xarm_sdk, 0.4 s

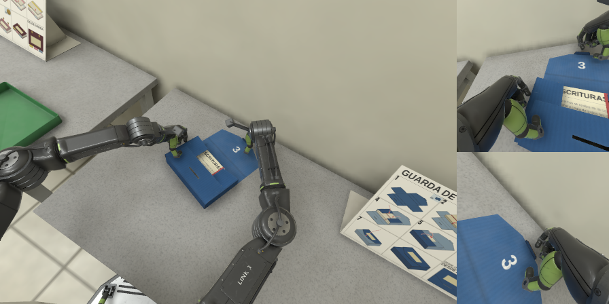R 681 -352 16, -10 3 -99, 98 -17 -10, 29, tips 16 17 106, 16 78 108, 6 44 74, -10 40 66, -21 39 60. L 600 -110 38, -11 -39 -91, -99 10 8, 28, tips 16 -17 107, 16 -77 107, 6 -44 75, -10 -40 66, -21 -39 60. Base. Camera 144 -224 751, 55 -6 -83, 11 -98 14
right.set_servo_cartesian([680.8, -351.6, 15.8, -174.0, -0.7, 80.4])
right.set_gripper_position(253)
right.move_thumb(16.0, 17.2, 106.5)
right.move_index(15.9, 78.0, 108.1)
right.move_middle(6.3, 43.6, 74.3)
right.move_ring(-9.7, 39.8, 65.8)
right.move_little(-21.4, 39.0, 59.7)
left.set_servo_cartesian([599.9, -109.7, 38.3, 174.9, -23.5, -93.7])
left.set_gripper_position(247)
left.move_thumb(16.3, -17.3, 106.5)
left.move_index(16.1, -76.9, 107.4)
left.move_middle(6.3, -43.5, 74.5)
left.move_ring(-9.6, -40.4, 65.9)
left.move_little(-21.5, -39.4, 59.8)
base.move(0.0, 0.0, 0.0)

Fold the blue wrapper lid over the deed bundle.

right.set_servo_cartesian([683.7, -349.2, -3.1, -171.8, -0.7, 80.3])
right.set_gripper_position(247)
right.move_thumb(15.7, 16.7, 106.3)
right.move_index(15.8, 77.1, 107.8)
right.move_middle(6.3, 43.7, 73.6)
right.move_ring(-9.7, 39.7, 65.7)
right.move_little(-21.1, 39.0, 59.7)
left.set_servo_cartesian([600.4, -108.0, 22.8, 175.3, -22.8, -93.8])
left.set_gripper_position(263)
left.move_thumb(10.4, -15.2, 107.4)
left.move_index(15.9, -76.7, 107.6)
left.move_middle(6.2, -43.6, 74.1)
left.move_little(-21.3, -39.4, 59.9)
